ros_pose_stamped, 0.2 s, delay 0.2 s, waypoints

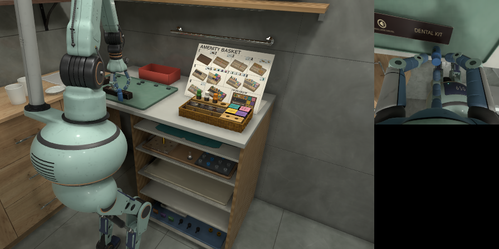R 294 150 913, -1 0 -100, -38 -92 0, 40, tips 0 -28 146, 24 14 147, -24 14 147. Base. Camera -613 -718 1390, 77 40 -50, 47 -88 2
pose: {position: {x: 0.2935, y: 0.1498, z: 0.9127}, orientation: {x: 0.981, y: -0.194, z: -0.004, w: 0.001}}
gripper: {position: 0.0401}
thumb: {thumb_x: 0.0000, thumb_y: -0.0279, thumb_z: 0.1462}
index: {index_x: 0.0244, index_y: 0.0140, index_z: 0.1465}
middle: {middle_x: -0.0244, middle_y: 0.0141, middle_z: 0.1468}
base: {forward: 0.0000, left: 0.0000, turn_left: 0.000}

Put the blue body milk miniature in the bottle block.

pose: {position: {x: 0.2939, y: 0.1502, z: 0.9011}, orientation: {x: 0.981, y: -0.194, z: -0.003, w: 0.000}}
gripper: {position: 0.0403}
thumb: {thumb_x: 0.0000, thumb_y: -0.0280, thumb_z: 0.1461}
index: {index_x: 0.0246, index_y: 0.0144, index_z: 0.1465}
middle: {middle_x: -0.0244, middle_y: 0.0143, middle_z: 0.1468}
